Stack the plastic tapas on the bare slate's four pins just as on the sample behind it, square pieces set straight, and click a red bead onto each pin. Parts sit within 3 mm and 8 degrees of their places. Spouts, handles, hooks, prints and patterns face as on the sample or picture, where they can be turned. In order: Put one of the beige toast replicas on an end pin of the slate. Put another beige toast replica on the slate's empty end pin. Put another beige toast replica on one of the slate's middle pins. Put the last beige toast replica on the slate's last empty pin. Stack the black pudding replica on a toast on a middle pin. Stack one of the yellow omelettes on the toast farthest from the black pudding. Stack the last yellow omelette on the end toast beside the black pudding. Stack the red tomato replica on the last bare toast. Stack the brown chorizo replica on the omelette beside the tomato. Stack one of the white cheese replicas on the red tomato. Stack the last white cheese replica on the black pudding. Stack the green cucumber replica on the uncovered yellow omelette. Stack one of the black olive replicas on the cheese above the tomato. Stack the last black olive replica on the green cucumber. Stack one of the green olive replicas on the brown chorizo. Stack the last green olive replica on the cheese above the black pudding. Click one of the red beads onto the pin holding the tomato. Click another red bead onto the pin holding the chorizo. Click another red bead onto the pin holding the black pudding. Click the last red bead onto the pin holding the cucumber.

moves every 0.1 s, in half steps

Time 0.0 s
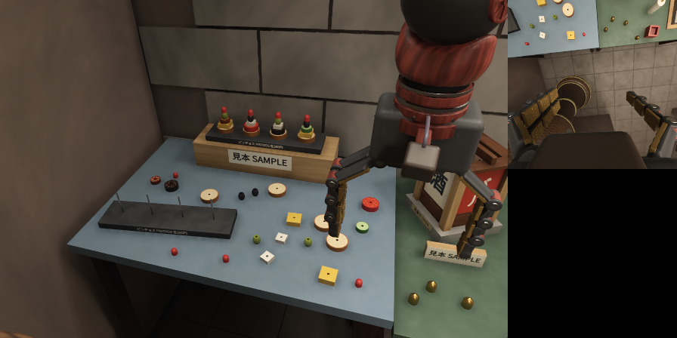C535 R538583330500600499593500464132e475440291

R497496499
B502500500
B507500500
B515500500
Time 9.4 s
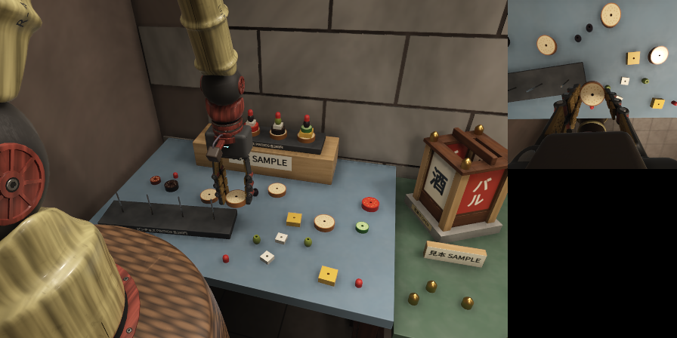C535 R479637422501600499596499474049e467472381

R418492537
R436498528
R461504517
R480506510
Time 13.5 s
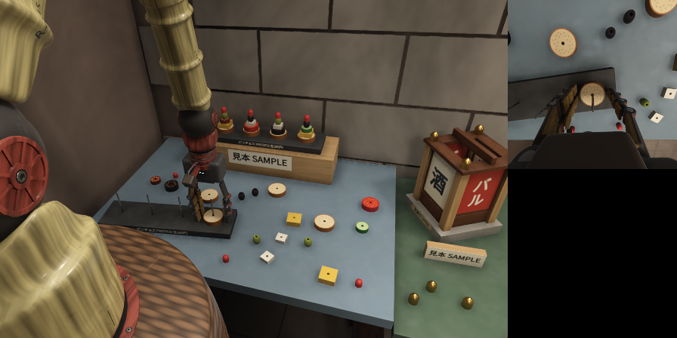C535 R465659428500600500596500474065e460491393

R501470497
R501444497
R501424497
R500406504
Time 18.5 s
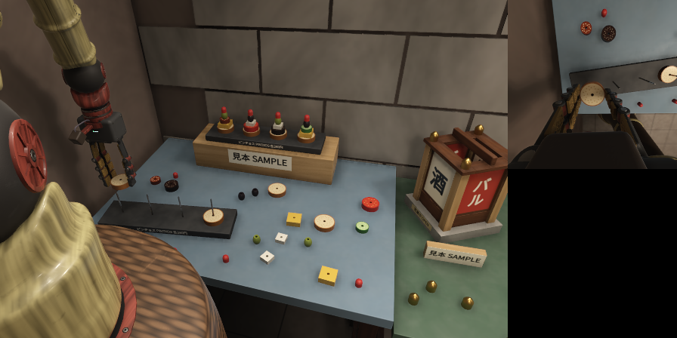C535 R406636440501600500596499474051e421477386

R467510487
R485510493
R497504497501500502500
hold
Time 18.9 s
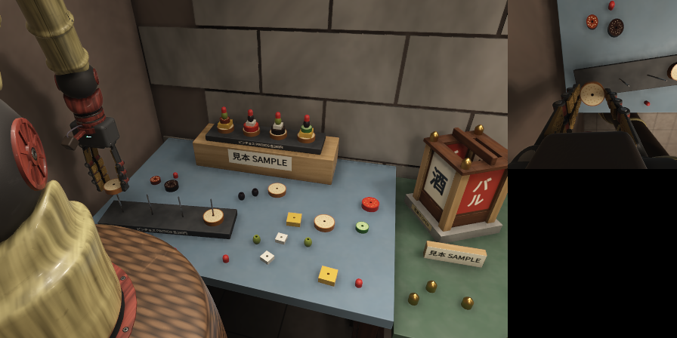C535 R402638439500600500596500474051e418479387

hold
R500496496
hold
hold
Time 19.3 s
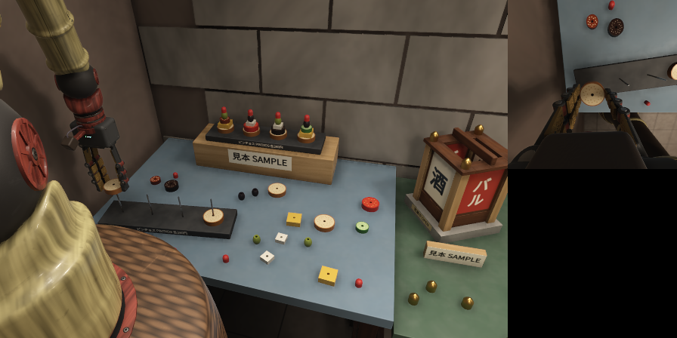C535 R402638439500600500596500473051e419479387

R501502497
R501508497
R501514497
R501516497
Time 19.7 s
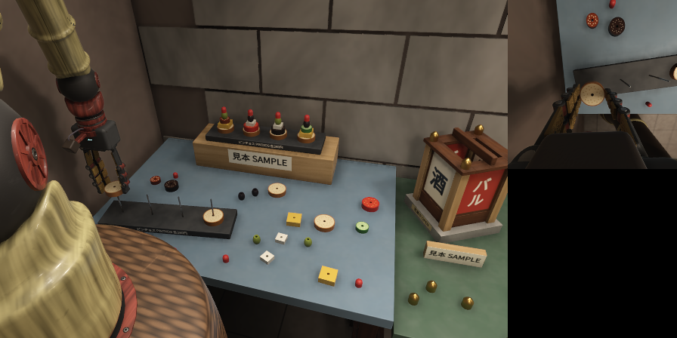C535 R402641439500600500596500473051e418481387

R500526496
R500536496
R501548497
R501554497
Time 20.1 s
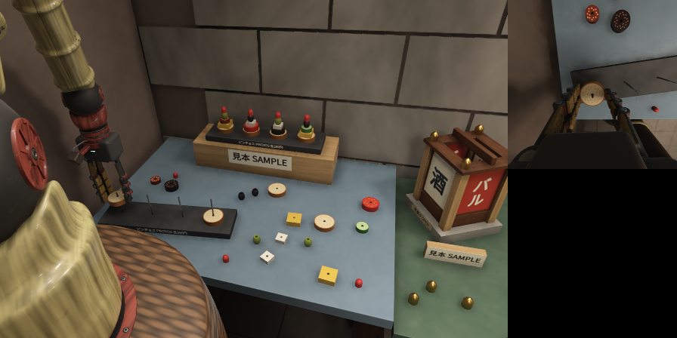C535 R402650439500600500596500473051e417487390

R501550497
R501542497
R501526497
R501516497503500501514
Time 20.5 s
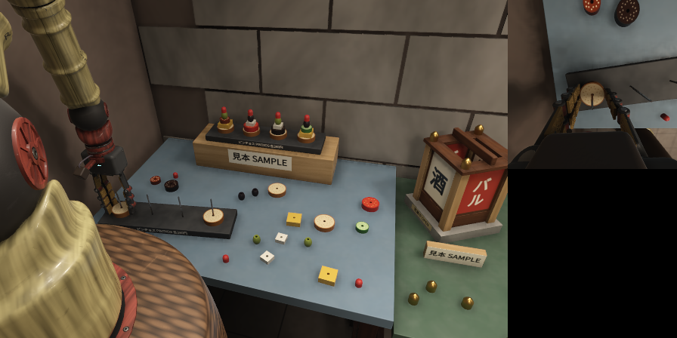C535 R402658439500600500596500473051e416495393

R500504500
R501500497500500500500
hold
hold
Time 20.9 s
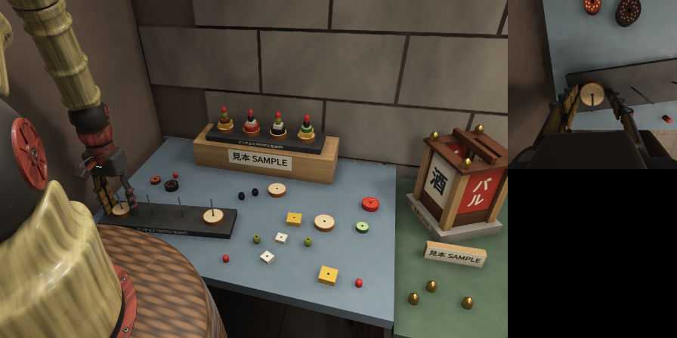C535 R402659439500600500596500473064e416496394

hold
hold
hold
R501482497
R501464497
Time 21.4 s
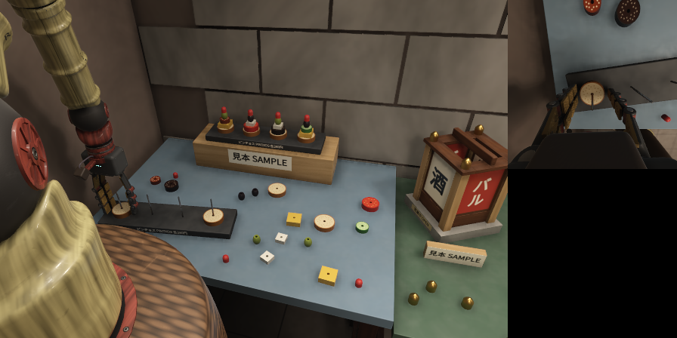C535 R402658439500600500596500473065e416495393

R501432497
R506410498
R524404502500502500500
R550418507500504500506
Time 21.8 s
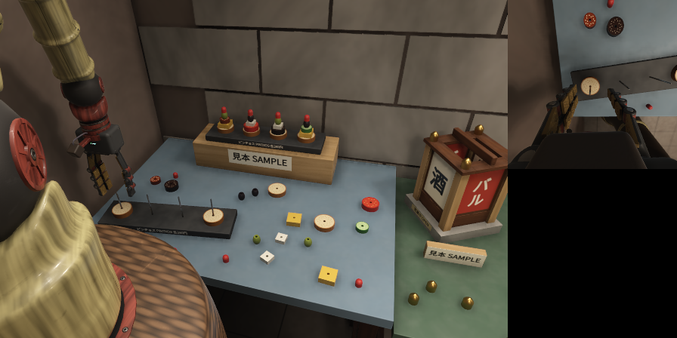C535 R405641439500600501596500473065e419482388

R582450514498506501500
R606482520498506501500
R618502520497508499500
R618506520499508498500
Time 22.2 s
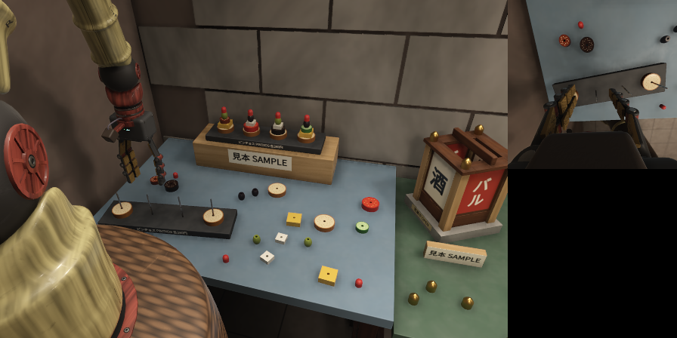C535 R427638444499600499595500468071e432478389

R616508519501508497500
R614510519502506499500
R614512519502506499500
R616514519501508497500
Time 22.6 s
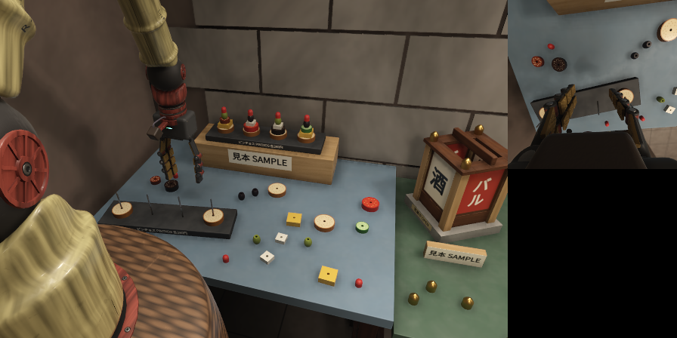C535 R450641448499600500593501463071e447481392

R617516520501508497500
R615518521501506497500
R615518521501506497500
R614520519499508498500
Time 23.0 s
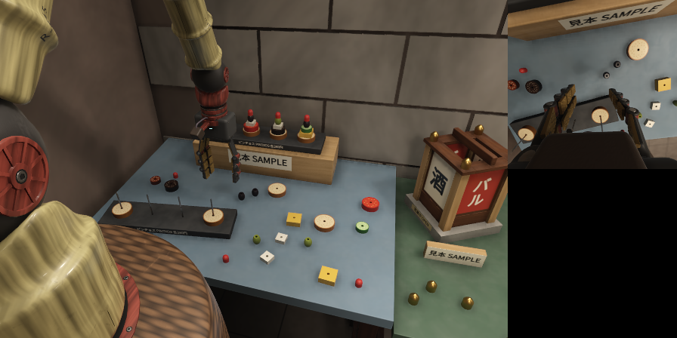C535 R474645453500600500591500459071e461488394

R614522519500508500500
R612524520502508499500
R607526518501506497500
R598526517501506497500
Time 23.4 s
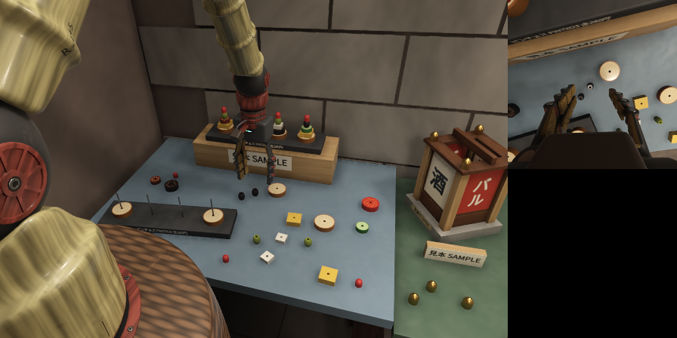C535 R496651458499600499589500454071e475497396

R580524515501506497500
R563522508502506499500
R538518505502504499500
R520512501501504497500
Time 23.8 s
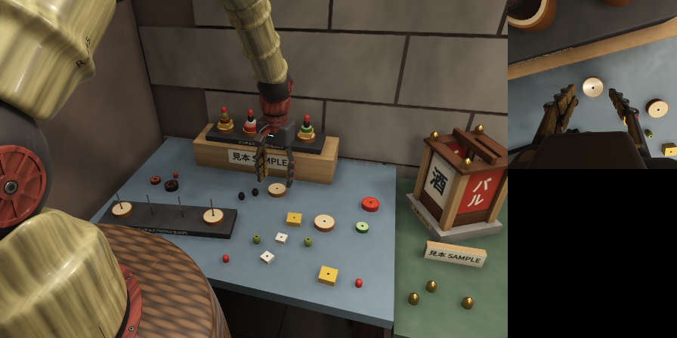C535 R508656460499600500587501451071e483505396

R506506500501502497500
hold
hold
hold
hold
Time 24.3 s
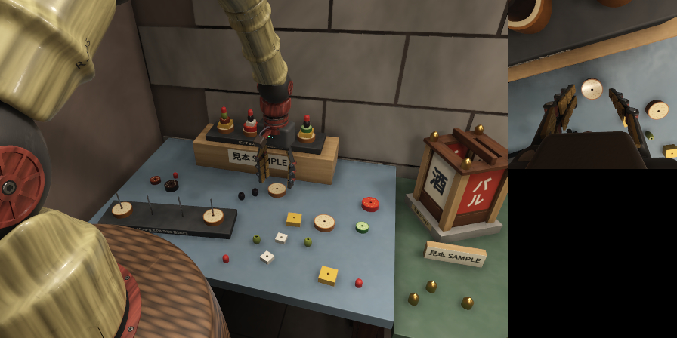C535 R508657460500600500587500450071e483506397

R501506497
R499518498
R499528496
R499528498500500500477
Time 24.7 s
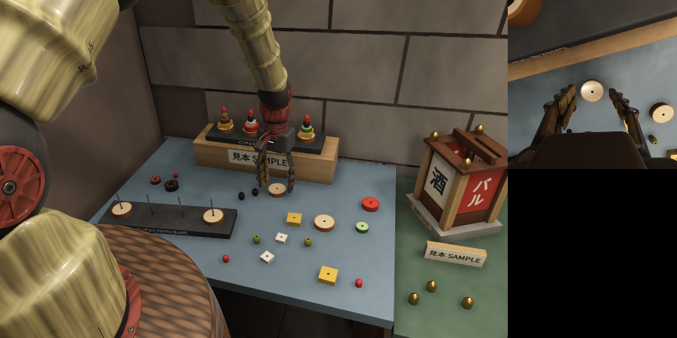C535 R508661460500600500587500450071e483510398

R501522497
R501514497
R501504497
hold
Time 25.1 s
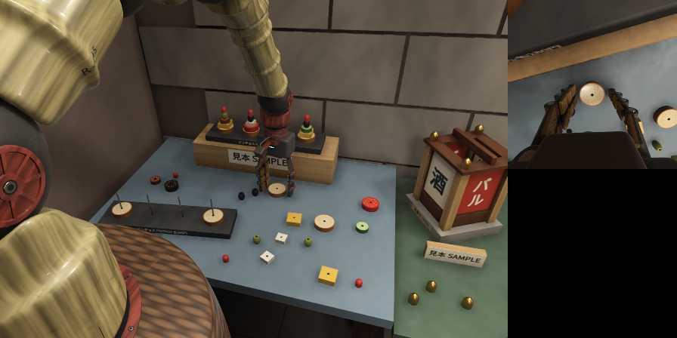C535 R508665460500600500587500450067e484513398

hold
hold
hold
R501496497500500500497
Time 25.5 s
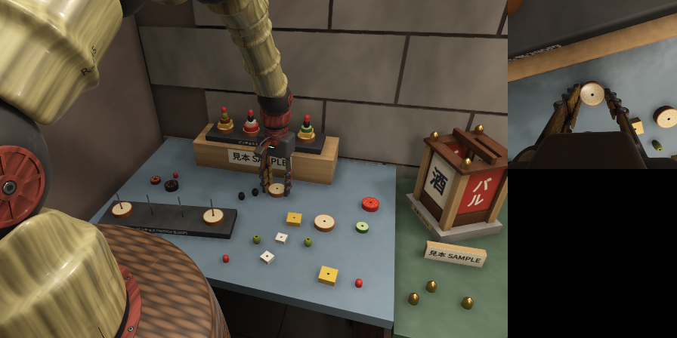C535 R508664460500600500587500450049e484513398

hold
hold
R501484497500500500496
R497470497500500500509
R480450492
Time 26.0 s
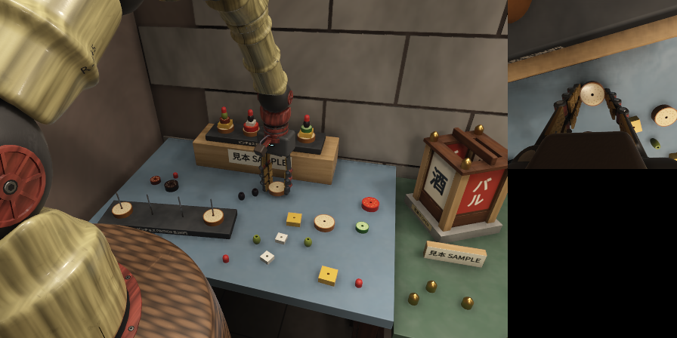C535 R508662460500600500587500450049e483511398

R458440486
R432440478
R410450472
R401460469
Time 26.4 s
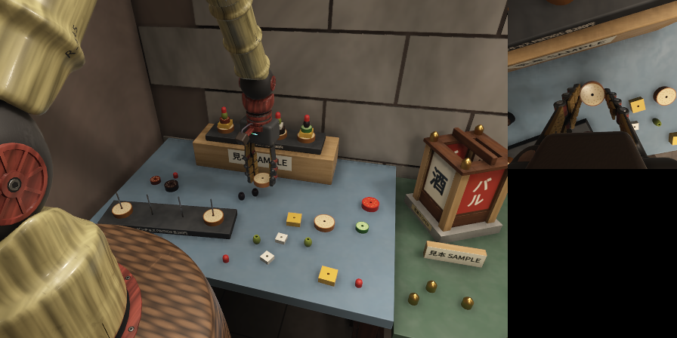C535 R495651456501600500587500450049e475497396

R399464469
R399466469
R398468468
R398470468
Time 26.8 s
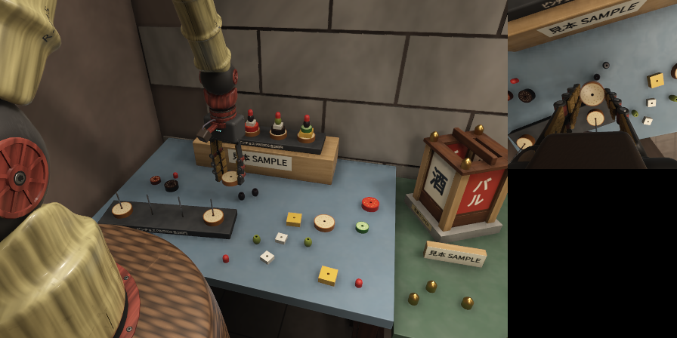C535 R474645450501600500587499450049e463487393

R397472466
R398474468
R397476466
R396478468
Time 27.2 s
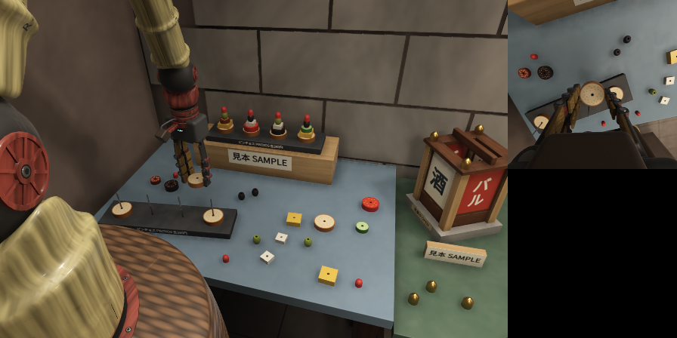C535 R453640444501600500587499450049e449480390

R396478468
R403484468
R410488472
R427494476
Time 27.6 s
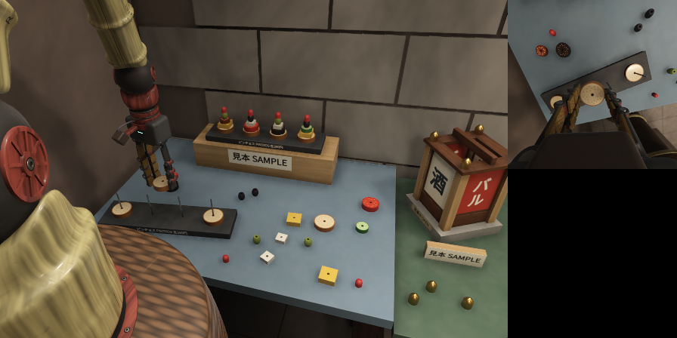C535 R432637438501600500587499450049e437476387

R444498482
R465504487
R482506492501500502500
R494504496
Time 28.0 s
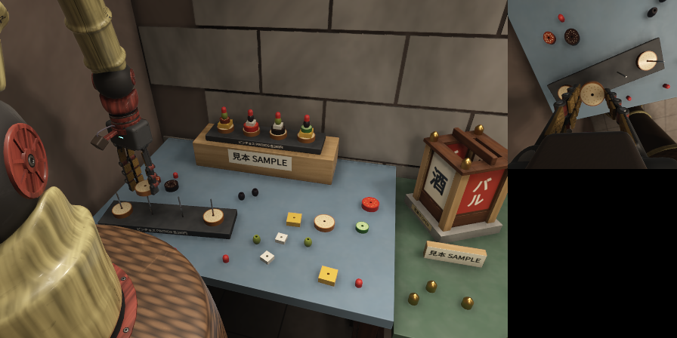C535 R424638435501600500587499450049e431476386

R499498498501500502500
hold
hold
R501502497
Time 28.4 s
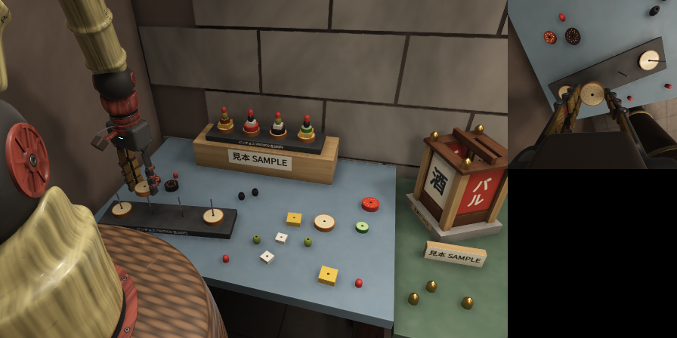C535 R423638435500600500587500450049e431476386

R499508498
R499514498
R501516497
R502526495
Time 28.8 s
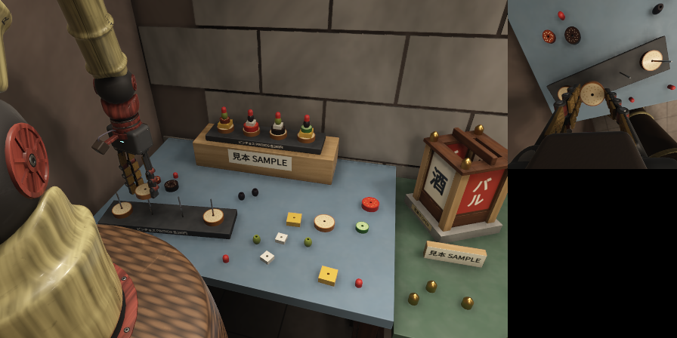C535 R423642436500600500587500450049e431479387

R502536495
R501548497
R500554500
R501552497
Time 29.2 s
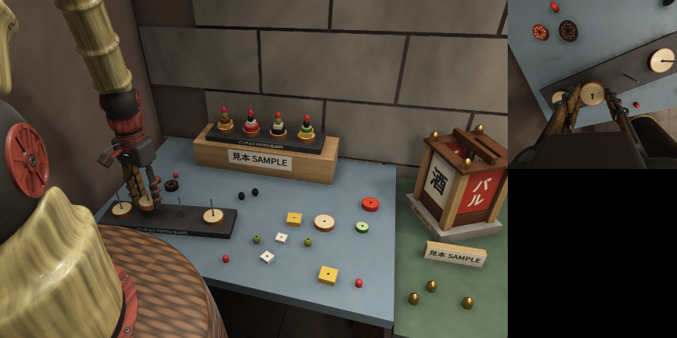C535 R423652435500600499587500450049e430487392

R501542497
R501528497
R501514497502500499516
R501504497
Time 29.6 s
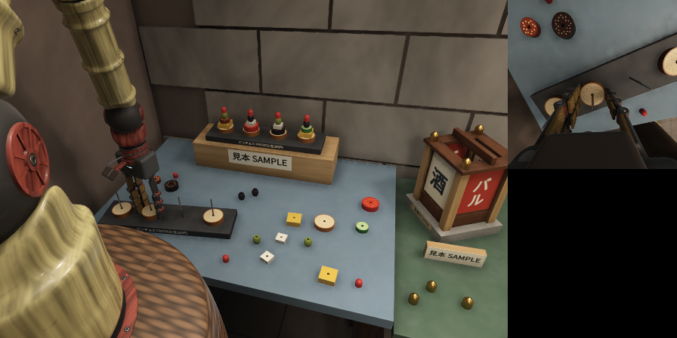C535 R423659435500600500587500450049e430493394

hold
hold
hold
R501498497
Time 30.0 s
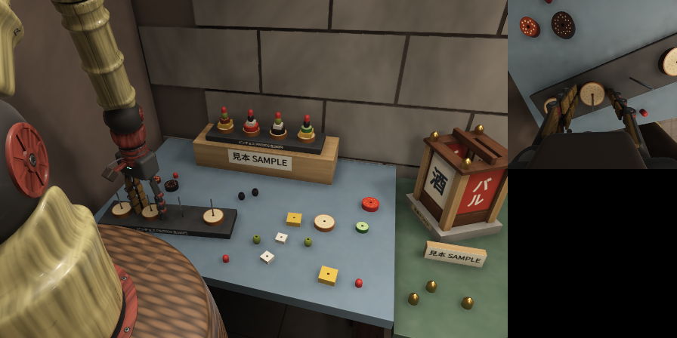C535 R423659435500600500587500450065e430493394

hold
hold
hold
R501482497
R501466497
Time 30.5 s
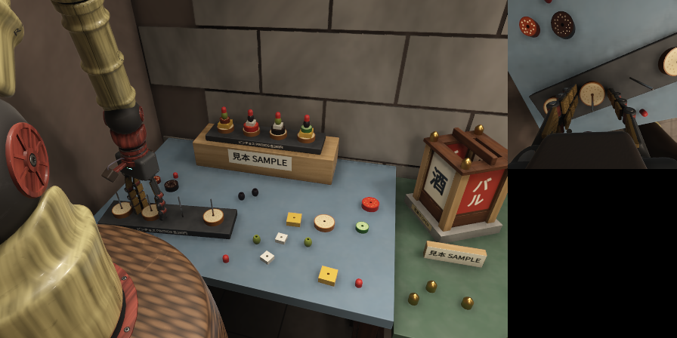C535 R423659435500600500587500450065e430493394

R499436498
R503414497
R520406497
R547418493498498501506
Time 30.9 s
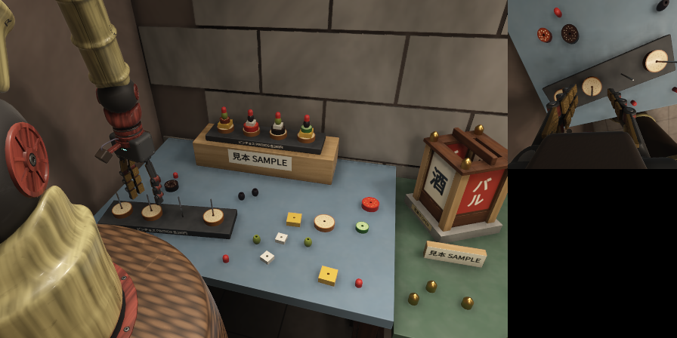C535 R424644435500600501587500450065e432480388

R577448490498496501500
R603476489
R616494484500496500500
R617498488
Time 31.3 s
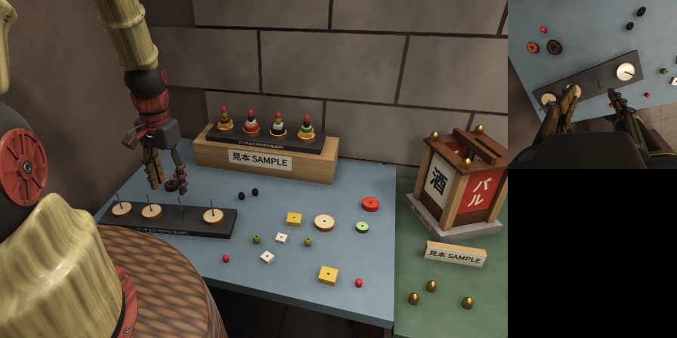C535 R443637433499600500588501452069e444474385

R615500487499496498500
R614504485499496498500
R614506485499496498500
R615508487501496497500
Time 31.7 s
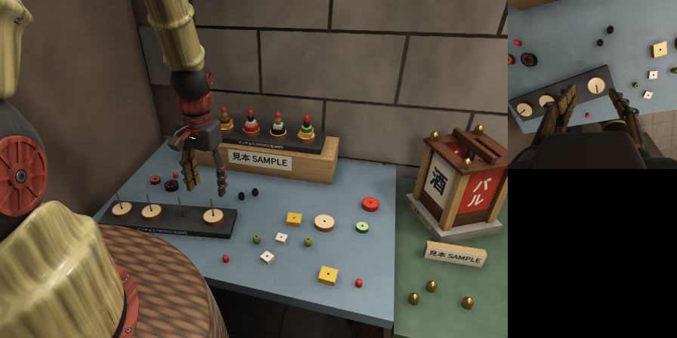C535 R467638431499600500589501455071e459475384

R615508489501496497500
R615510487501496497500
R614512485499496498500
R615514487499496498500
